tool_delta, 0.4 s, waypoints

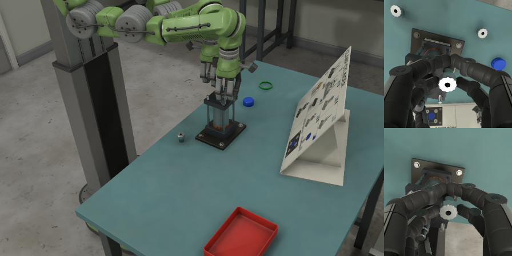R 81 743 1130, -1 100 0, -41 0 -91, 0, tips 18 -7 142, 18 4 141, -18 18 146, -18 -18 146. L 34 743 1233, 1 100 0, 41 -1 91, 0, tips 19 8 142, 18 -3 141, -18 -18 146, -18 18 146. Base. Camera 935, -3 61 79, 100 5 0

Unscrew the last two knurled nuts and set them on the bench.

R501499495501500497500t500509495i500488493m500473487r500527487 L500500496501501497501t500492496i500511494m500527487r500473488 B500500500
